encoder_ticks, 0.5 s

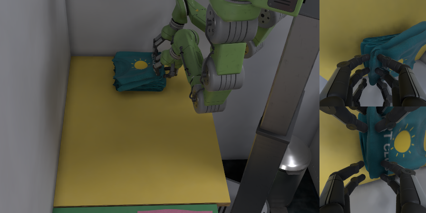R joints 18 -20 25 95 159 107 105, 429 -248 94, 25 17 -95, 88 38 30, 37, tips 18 -26 146, 18 27 146, -18 26 146, -18 -27 146. L joints -55 -5 15 88 141 89 50, 386 -146 94, 40 -20 -90, 87 38 31, 14, tips 19 17 146, 18 -13 146, -18 -14 146, -18 13 146. Torso joints 833. Base. Camera -104 1206 1293, 24 -67 -70, -92 -40 6
2251,1816,2336,3128,3863,3269,3245,37,18,-26,146,18,27,146,-18,26,146,-18,-27,146,1420,1993,2217,3050,3649,3062,2616,14,19,17,146,18,-13,146,-18,-14,146,-18,13,146,833,0,0,2048

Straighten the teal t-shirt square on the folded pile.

2258,1804,2363,3136,3809,3339,3207,37,18,-27,146,18,26,146,-18,26,146,-18,-26,146,1410,1988,2232,3065,3660,3106,2614,15,19,17,147,18,-14,146,-18,-15,146,-18,14,146,833,0,0,2048
